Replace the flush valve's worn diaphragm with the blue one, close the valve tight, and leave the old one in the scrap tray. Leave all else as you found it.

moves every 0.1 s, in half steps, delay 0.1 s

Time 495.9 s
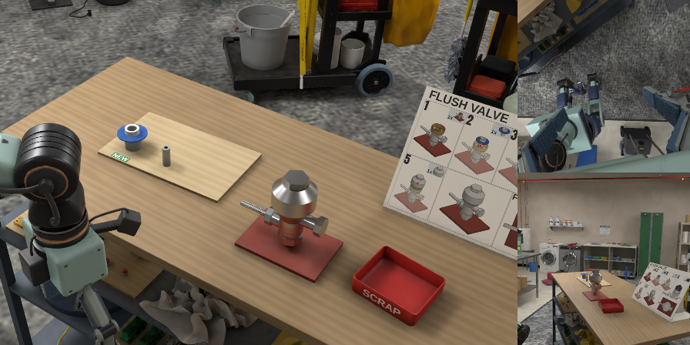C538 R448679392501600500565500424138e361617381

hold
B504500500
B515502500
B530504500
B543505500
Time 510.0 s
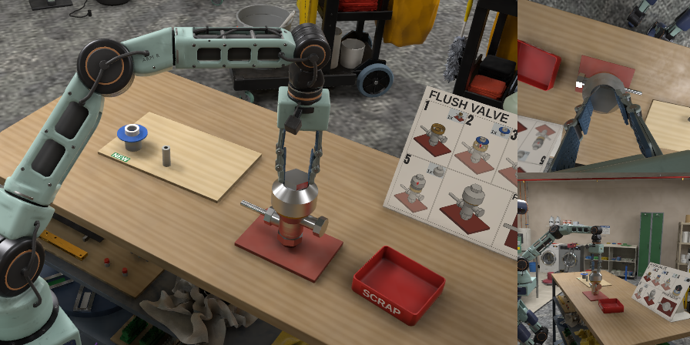C538 R528704513501600500402501482046e442640496

R500500500499396502500
R500500500499396502500
R500502500499394502500
R500502500499394502500
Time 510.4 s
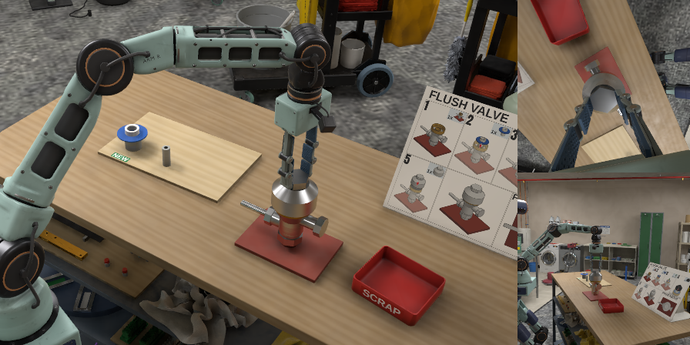C538 R528704513501600500453501412046e442637491

R500502500499396502500e507496486
R500502500499396502500
R500502500499396502500
R500502500497396501500
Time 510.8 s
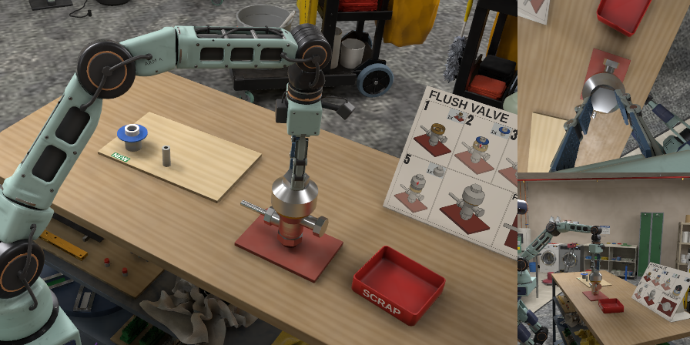C538 R528704513501600501522501402046e444635487

R500502500497396501500
R500502500497396501500
R500502500497394501500
R500502500497396501500e506498492
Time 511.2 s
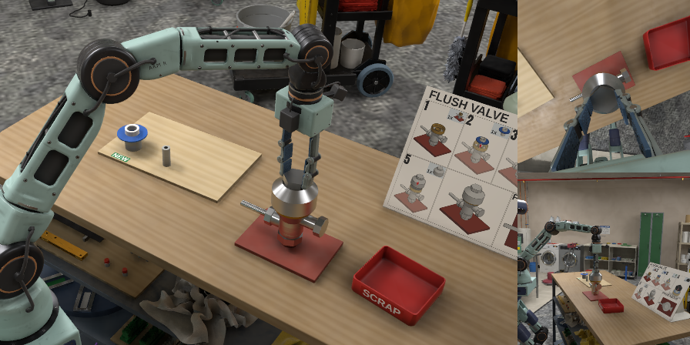C538 R528703513500600501586500448046e446633483

R500502500497396501500
R498504499497394501500
R498504499498396499500
R498504499500396500500
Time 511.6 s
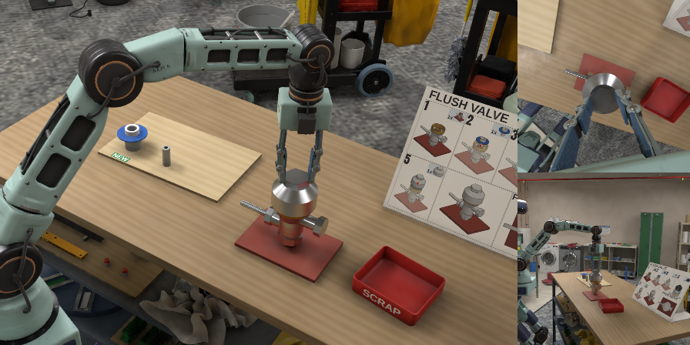C538 R528703513500600501596500526046e447632480

R498504499500398500500
R498504499500398500500
R498504499500396500500e505500491
R498504499500396500500
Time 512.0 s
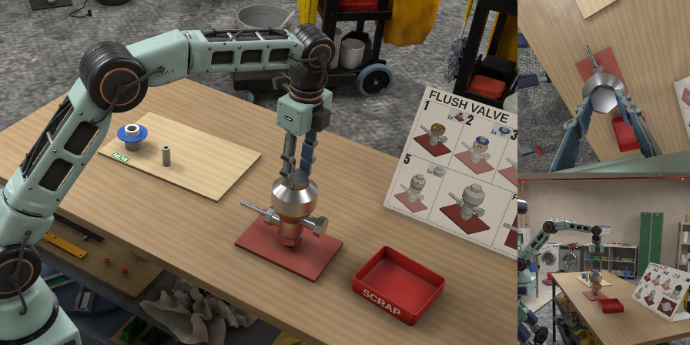C538 R528703513500600500540500592046e449632477

R498504499500396500500
R498504499500432500500
R498504499500472500500
hold
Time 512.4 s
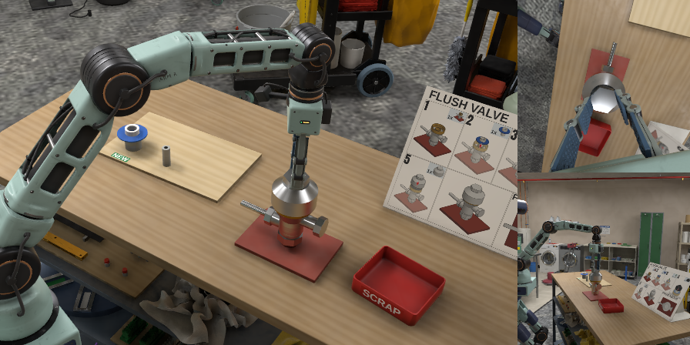C538 R528703513500600500499500600046e450632474

hold
R500500500500500500500
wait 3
R500500500500500500518
hold
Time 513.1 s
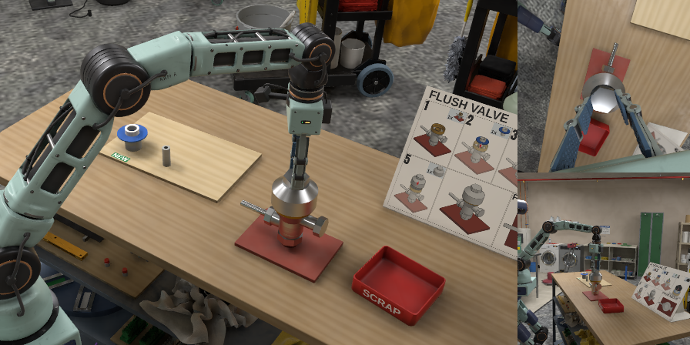C538 R528703513500600500498500600053e450632474

hold
hold
R500500500500502500500
R500502500500530500500
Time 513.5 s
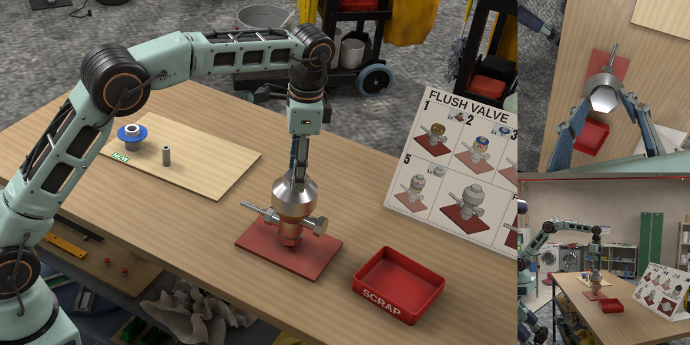C538 R528703513500600500499500600064e450632474

R498504499500572500500
R498504499500598500500
R500500500500606500500
R500498500500604500500
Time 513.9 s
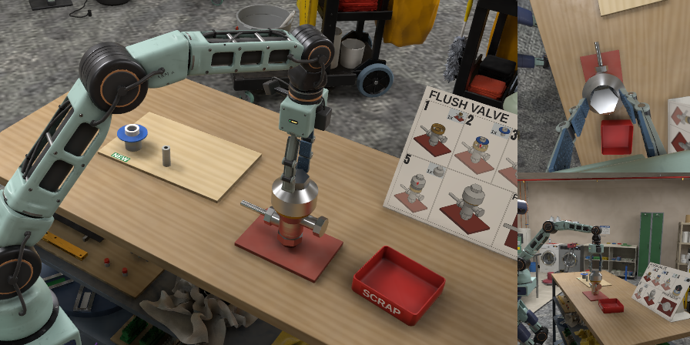C538 R528704513500600500561500579064e448632477

R499500502500604500500
R500500500498606499500
R500500500498606499500
R500500500500604500500e492506523
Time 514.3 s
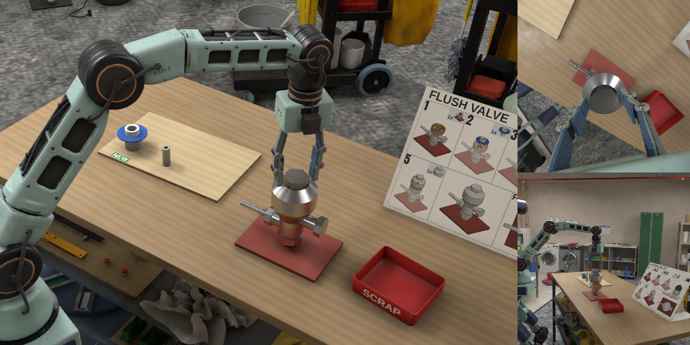C538 R528704513501600500599499511064e447633480

R500500500500604500500
R502500501500606500500
R501500498500604500500
R500500500500604500500
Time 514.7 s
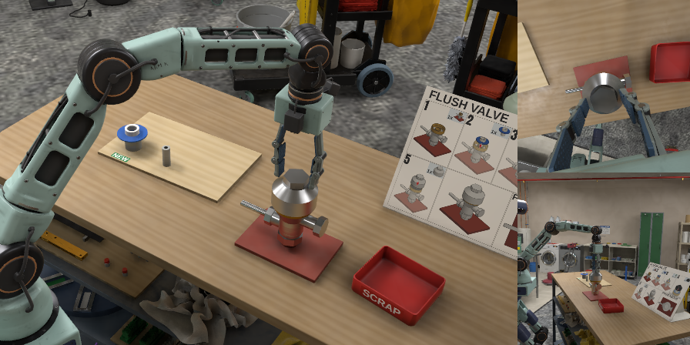C538 R528704513500600500570500428064e445634484

R500500500500604500500
R500500500500604500500
R500500500500606500500
R500500500500604500500e494512524
